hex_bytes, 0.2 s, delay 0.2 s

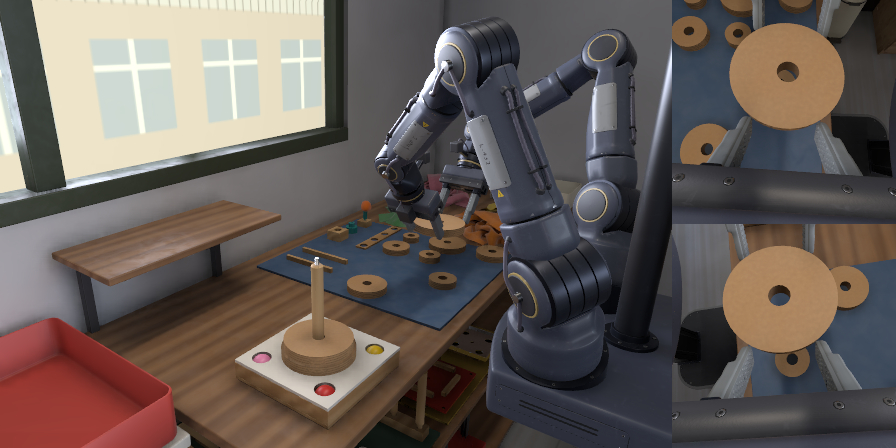R 282 398 1177, -37 83 -43, -76 0 65, 63. L 199 398 1078, 37 82 43, 76 0 -65, 64. Base. Camera 591, 0 34 94, 100 0 0

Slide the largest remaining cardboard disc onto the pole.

A2F81F8AB8107F37EA6D26997FD62A81C8147DF6B9800800800
